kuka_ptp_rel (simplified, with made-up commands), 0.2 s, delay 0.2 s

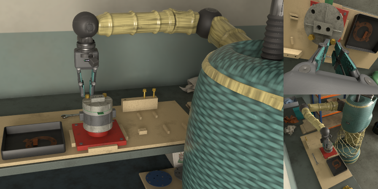R joints 102 30 88 104 100 91 -74, 699 -2 179, 1 1 -100, 53 85 1, 19. Torso joints 552. Base. Camera -247 658 642, 66 -65 -38, -69 -72 3

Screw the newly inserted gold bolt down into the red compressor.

PTP_REL {A1 -0.83, A2 -0.86, A3 1.05, A4 -0.20, A5 -0.74, A6 0.73, A7 -21.79}
